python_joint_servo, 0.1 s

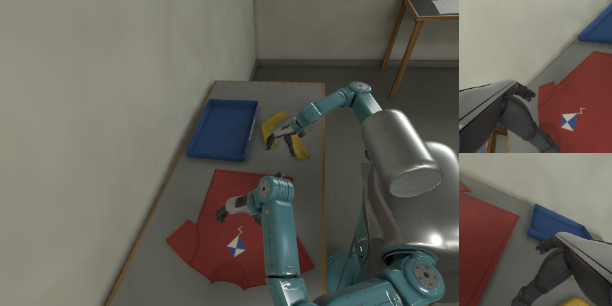R joints 70 83 -47 136 64 -75 76, 476 -306 88, 3 25 -97, 95 -30 -5, 96, tips 15 -12 123, 21 106 124, 4 106 125. L joints 119 37 -74 110 73 -98 69, 550 134 228, 0 0 -100, -100 0 0, 96, tips 15 12 123, 21 -106 124, 4 -106 125. Torso joints 160. Base. Camera 403 530 962, 25 -65 -72, -97 -23 -12
right.servo_j([1.214, 1.443, -0.814, 2.382, 1.118, -1.305, 1.333])
right.gripper.move(0.096)
right.move_thumb(0.015, -0.012, 0.123)
right.move_index(0.021, 0.106, 0.124)
right.move_middle(0.004, 0.106, 0.125)
left.servo_j([2.080, 0.642, -1.283, 1.920, 1.273, -1.710, 1.211])
left.gripper.move(0.096)
left.move_thumb(0.015, 0.012, 0.123)
left.move_index(0.021, -0.106, 0.124)
left.move_middle(0.004, -0.106, 0.125)
torso.move(0.160)
base.move(0.000, 0.000, 0.000)

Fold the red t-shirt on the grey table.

right.servo_j([1.378, 1.317, -0.969, 2.381, 1.091, -1.383, 1.315])
left.servo_j([2.081, 0.642, -1.282, 1.922, 1.274, -1.711, 1.212])
